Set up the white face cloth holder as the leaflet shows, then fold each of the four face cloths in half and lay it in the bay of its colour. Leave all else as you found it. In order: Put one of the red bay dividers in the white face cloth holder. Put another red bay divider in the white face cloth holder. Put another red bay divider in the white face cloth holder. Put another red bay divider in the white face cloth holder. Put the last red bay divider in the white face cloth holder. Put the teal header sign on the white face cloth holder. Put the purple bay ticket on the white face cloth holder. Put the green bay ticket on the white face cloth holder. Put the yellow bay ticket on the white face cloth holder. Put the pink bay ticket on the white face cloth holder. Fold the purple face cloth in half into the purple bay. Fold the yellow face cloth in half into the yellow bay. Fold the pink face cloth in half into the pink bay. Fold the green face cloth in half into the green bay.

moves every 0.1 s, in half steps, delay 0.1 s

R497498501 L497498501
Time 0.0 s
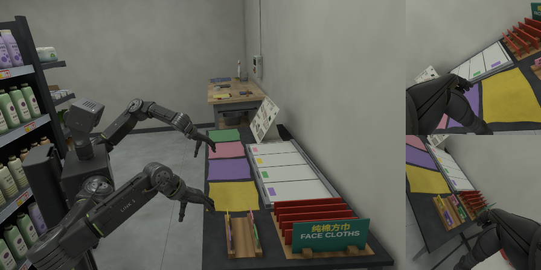C522 R482630412500600500592500539081t513490603i518589604m503590605r489590602l476588586e402610362 L489632525500600500408500461081t513510603i518411604m503410605r489410602l476412586e408581564

R497492501 L497494501
R497478501e502482501 L497480501e501482498
R497460501e502464501 L497460501e501464498
R496444503e503450499 L497444501e501450498
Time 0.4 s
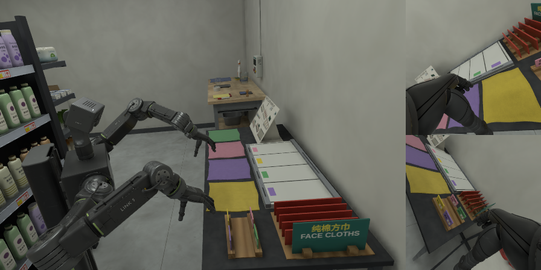C522 R482628412500600500592500539081t513490603i518589604m503590605r489590602l476588586e402610362 L489630525500600501408500462081t513510603i518411604m503410605r489410602l476412586e408580564

R496436503e504446500 L495436502e501444498
R496438503e504446500 L496438503e501444498
R497450501e498444499 L497450501e503448499
Re497460501 L497470501e504464500
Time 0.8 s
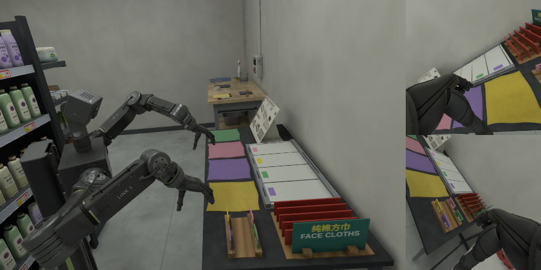C522 R482619412500600500592500539081t513490603i518589604m503590605r489590602l476588586e403602362 L489621525500600501408500462081t513510603i518411604m503410605r489410602l476412586e408572564

hold
hold
hold
hold
B501501498
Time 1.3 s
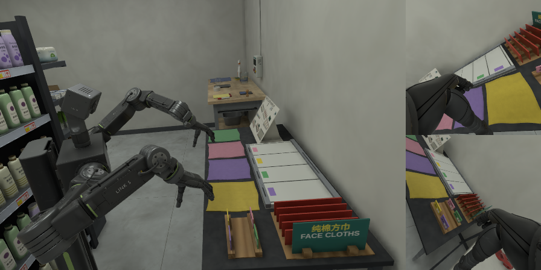C522 R482617412500600500592500539081t513490603i518589604m503590605r489590602l476588586e402597362 L489618525500600500408500462081t513510603i518411604m503410605r489410602l476412586e408567564

B505505493
B511511485
B517517477
B522522469
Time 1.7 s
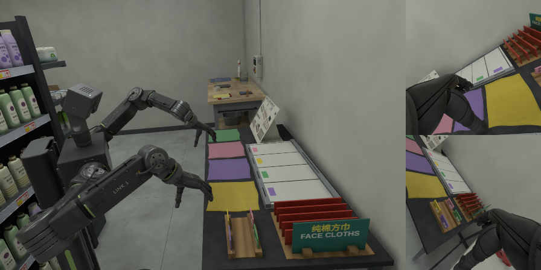C522 R481617411500600500593500536081t513490603i518589604m503590605r489590602l476588586e401597364 L492618524500600501407500464081t513510603i518411604m503410605r489410602l476412586e411567566

B528527462
B533531455
B537535449
B541539443
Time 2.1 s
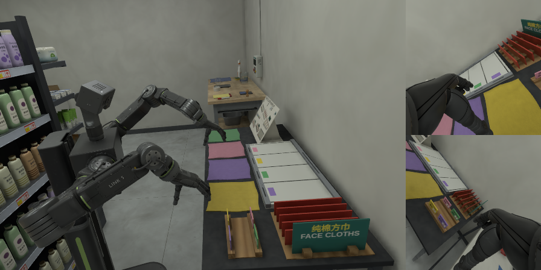C522 R479616413500600500597500524081t513490603i518589604m503590605r489590602l476588586e395597374 L504618524500600501403500476081t513510603i518411604m503410605r489410602l476412586e427567574

B545542439
B548544435
B550546432
B551547430
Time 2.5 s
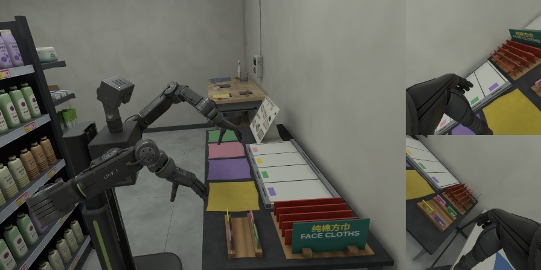C522 R477616416500600500600500505081t513490603i518589604m503590605r489590602l476588586e387597393 L522618520500600501400500495081t513510603i518411604m503410605r489410602l476412586e455567583

B552548429
B553548429
B552547430
B551546432
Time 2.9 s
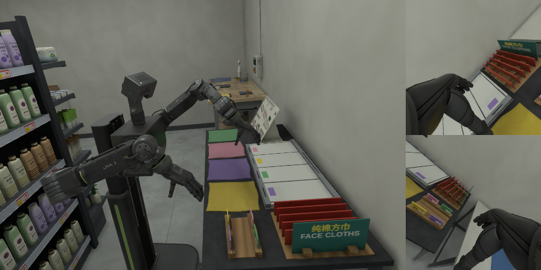C522 R475616419500600500599500484081t513490603i518589604m503590605r489590602l476588586e381597416 L541618511500600501401500516081t513510603i518411604m503410605r489410602l476412586e489567587

B549545434
B546543437
B542540441
B539536447
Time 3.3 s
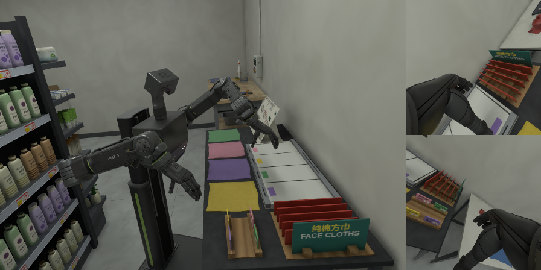C522 R474616422500600500594500465081t513490603i518589604m503590605r489590602l476588586e381597438 L556618499500600501406500535081t513510603i518411604m503410605r489410602l476412586e521567584

B535532453
B529528459
B524524466
B519519473
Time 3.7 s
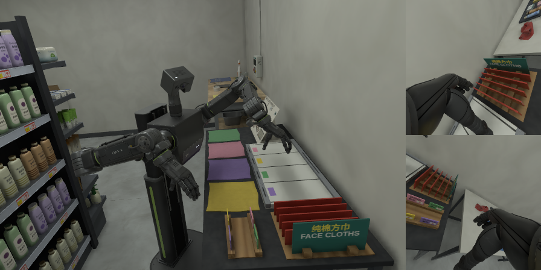C522 R473617424500600500588500452081t513490603i518589604m503590605r489590602l476588586e384597454 L566619489500600501412500548081t513510603i518411604m503410605r489410602l476412586e543567577

B513514481
B507508489
hold
hold
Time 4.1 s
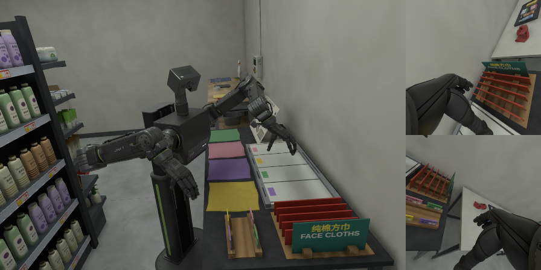C522 R473616425500600500586500448081t513490603i518589604m503590605r489590602l476588586e385597460 L569618486500600501415500552081t513510603i518411604m503410605r489410602l476412586e552567574

hold
R501498503
hold
hold
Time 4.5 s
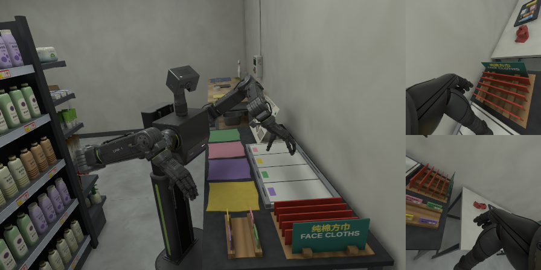C522 R472616425500600500586500448081t513490603i518589604m503590605r489590602l476588586e386597460 L568618485500600501415500552081t513510603i518411604m503410605r489410602l476412586e552567574

hold
hold
L504508502501506498500t500499500i500501500m500502500r500502500l500501501
L509518500502512496500t500493501i500507501m500507500r500507500l500505503
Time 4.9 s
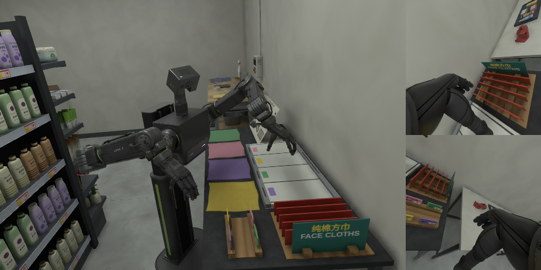C522 R473616425500600500586500448081t513490603i518589604m503590605r489590602l476588586e386597460 L568618486500600501415500552081t513510603i518411604m503410605r489410602l476412586e553567574

L519534499504520493500t500489501i500512501m500512500r500512500l500509504
L523544499505526491500t500485501i500514501m500512500r500512500l500509504
L527552497504530489500t500487500i500512500m500512500r500512500l501508503
L527556497504532489500t500488500i500511500m500512500r500512500l500509502
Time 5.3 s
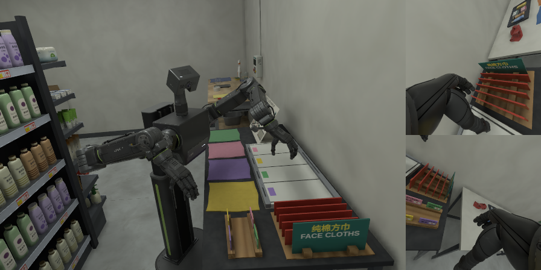C522 R473616425500600500586500448081t513490603i518589604m503590605r489590602l476588586e386597460 L571624485504600503421501561061t513497605i518425606m503423605r490423602l476421590e555570574

L527556497504532489500t500488500i500511500m500512500r500512500l500512501
L527558497506534489500t500488500i500512500m500512500r500512500l500513500e519532499
L529558498506534489500t500489500i500511500m500512500r500512500l500512500
L529558498507534488500t500492500i500506500m500505500r500505500l500505500
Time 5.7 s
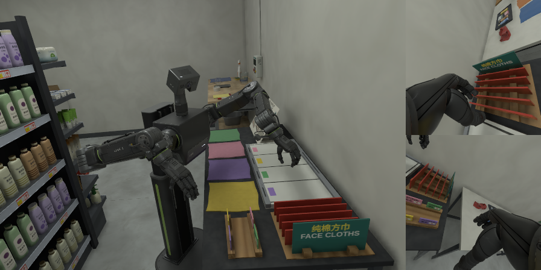C522 R473616425500600500586500448081t513490603i518589604m503590605r489590602l476588586e386597460 L576633484511599505434504575032t513483605i518439606m503438605r490438602l477436592e558575575

L529558498505532487500t500497500i500504500m500505500r500504500l500505500
L530556496505532487500t500499499i500503499m500502499r500502500
L530556496504532489500t501491497i500507498m500504499
L529556498506534489500t500498500i500502500m500501500
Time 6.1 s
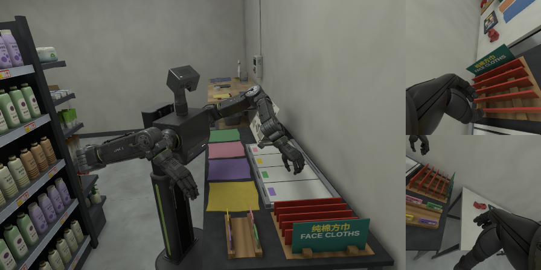C522 R473616425500600500586500448081t513490603i518589604m503590605r489590602l476588586e386596460 L581642483518598505449505586021t513478604i518445605m503444605r490443602l477442592e561581574

L529558498506534489500t500493499i500503500m500502500
L529558498504534489500t501490497i500504499m500503499e511538492
L529558498504534489500t500503501i500497500m500499500
L529556498505534487500
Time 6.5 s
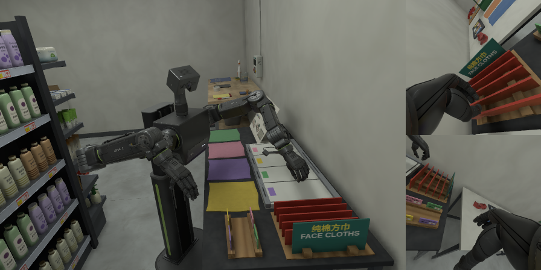C522 R473616425500600500586500448081t513490603i518589604m503590605r489590602l476588586e386596460 L586652482525597504466504594007t514468602i518450604m503447604r490444602l477442592e563587574

L529556498505532487500
L529556498505532487500
L529556498504532489500
L527556497506532489500
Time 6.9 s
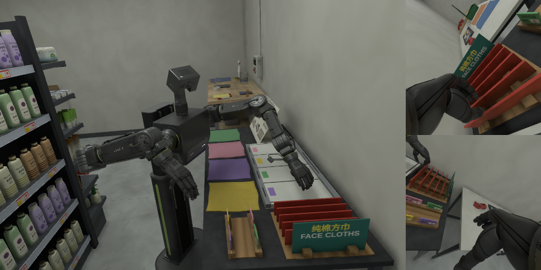C522 R473616425500600500586500448081t513490603i518589604m503590605r489590602l476588586e386597460 L591661481532595502484503599019t513476605i518445605m503444605r490444602l477442592e565594573

L524548497505528491500
L519538499504522493500
L512522500501514494500
hold
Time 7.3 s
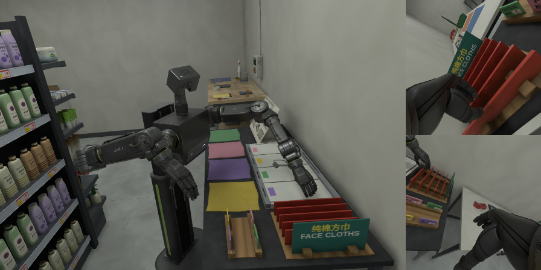C522 R473616425500600500586500448081t513490603i518589604m503590605r489590602l476588586e386597460 L595669480537593500499500600020t513476605i518445605m503444605r490444602l477442592e566601572

L501504503
hold
hold
hold
hold
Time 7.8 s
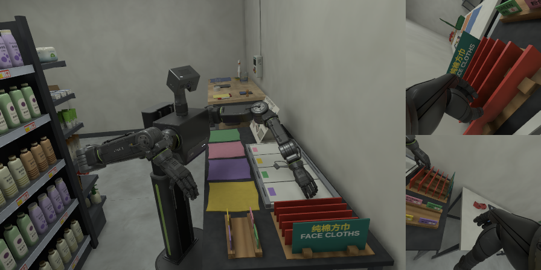C522 R473616425500600500586500448081t513490603i518589604m503590605r489590602l476588586e386597460 L596670480538593499501500600020t513476605i518445605m503444605r490444602l477442592e566603572

hold
L497496505
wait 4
L498504504t500499499i500499500r500502500l500502500
L500510504t500492498i500503500m500501500
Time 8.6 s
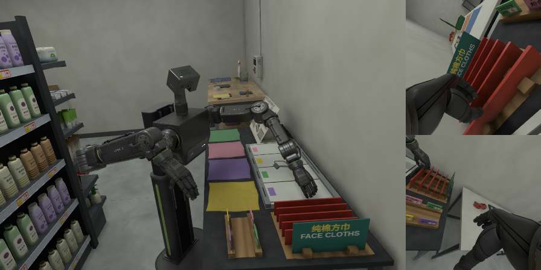C522 R473616425500600500586500448081t513490603i518589604m503590605r489590602l476588586e386597460 L595670480538593499501500600020t513476605i518445605m503444605r490444602l477442592e566602572

L501520503500502500500t500498500i500501500r500502500
L501528503t500496499i500502500
L499532502t501486496i500507498m500504499
L501534503t500499500i500501500m500500501e500532496
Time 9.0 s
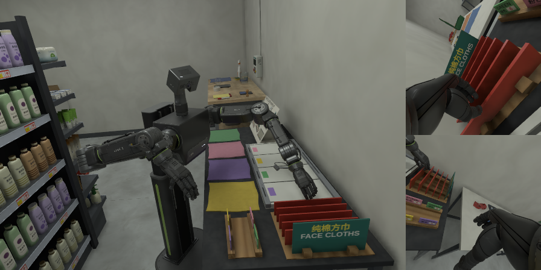C522 R473616425500600500586500448081t513490603i518589604m503590605r489590602l476588586e386597460 L595672480538593499502500600015t513472604i518446605m503445605r490446602l477444592e566604572

L501534503t501493498i500504499m500502499e500534496
L501534503t499510503i500497502m500500501
L501530503502500501500t499509502i500498501
L499524502t499510503
